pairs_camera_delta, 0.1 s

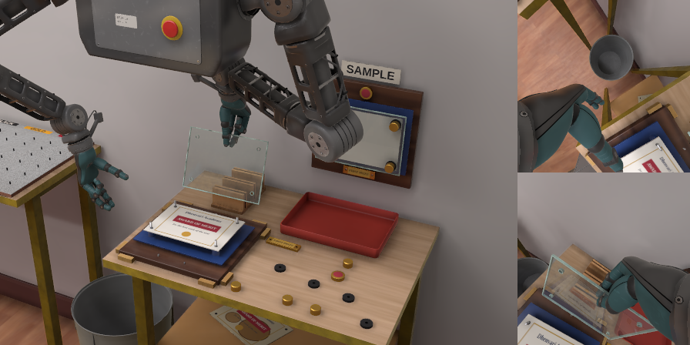R -81 -81 1862, -16 97 18, 39 -11 91, 0, tips 15 40 124, 23 53 125, 6 52 125, -10 43 56. L -373 49 1864, 78 62 -8, 47 -66 -59, 96, tips 15 12 123, 24 -106 124, 6 -106 125, -10 -41 66. Base. Camera 1025, 1 -88 -47

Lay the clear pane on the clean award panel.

R: position x=-2 y=+7 z=-6 rotation rx=-8.8 ry=-2.1 rz=+3.6 thumb thumb_x=+6 thumb_y=+38 thumb_z=-23 index index_x=-4 index_y=-21 index_z=-11 middle middle_x=-2 middle_y=-19 middle_z=-13 ring ring_x=+0 ring_y=+0 ring_z=+0 | L: position x=+0 y=+0 z=+0 thumb thumb_x=+0 thumb_y=+0 thumb_z=+0 index index_x=+0 index_y=+0 index_z=+1 middle middle_x=+0 middle_y=+0 middle_z=+0 ring ring_x=+0 ring_y=+0 ring_z=+0 | base forward=+0 left=+0 turn_left=+0.0
